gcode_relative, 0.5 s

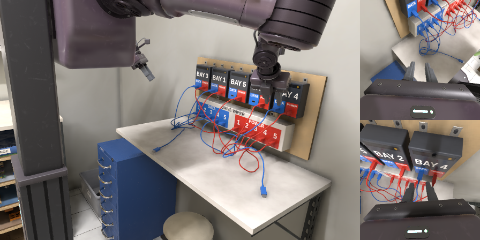R 584 -229 248, 61 18 -77, 31 -95 3, 30. L 451 357 240, 44 -44 -79, -70 -71 0, 26. Base. Camera -198 -738 453, 58 75 -31, 80 -59 5

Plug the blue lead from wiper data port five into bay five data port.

T1 G91 G1 X-20.9 Y-21.0 Z4.6 A-0.4 B2.2 C31.7 S29.8
T2 G91 G1 X0.0 Y-0.3 Z0.1
